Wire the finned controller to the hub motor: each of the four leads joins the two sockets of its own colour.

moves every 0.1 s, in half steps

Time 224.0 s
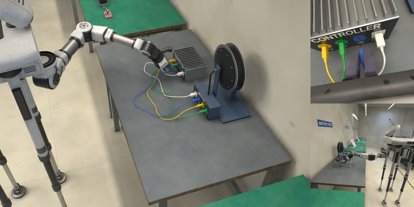C543 R523795632561576520531500405010e401742646

R518502504
R518502504502502499500
R513500504
R512498505500500500500
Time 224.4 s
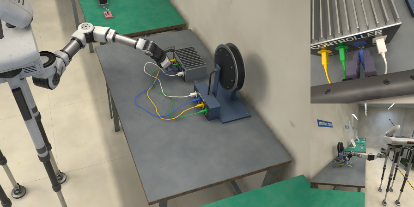C543 R526796633562576520531501405010e403742645

R513500504
R515500503
R516500505
R518500504
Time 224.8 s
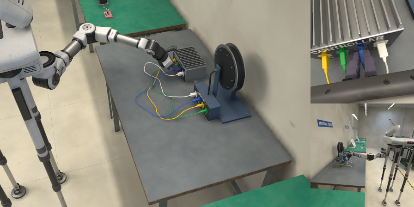C543 R528796634561577520531501405010e406743644

R521502505
R523502506
R522502507
R523502506
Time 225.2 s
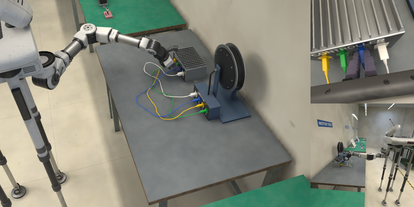C543 R529796634560578520531501405010e407743644

R522502507
R513502504
R504502500
R502502499
